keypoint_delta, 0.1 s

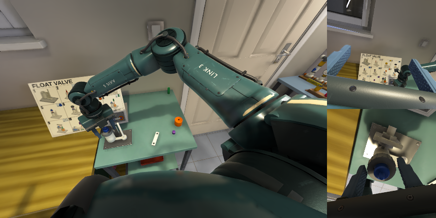R -256 434 290, 0 100 1, 71 -1 70, 57. L -435 -29 -39, -13 7 99, 99 1 13, 110. Base. Head -30 45. Camera 536, 0 71 70, 100 0 0

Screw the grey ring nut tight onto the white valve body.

R500500500530501481470501519 L500500500 B500500500 E501500
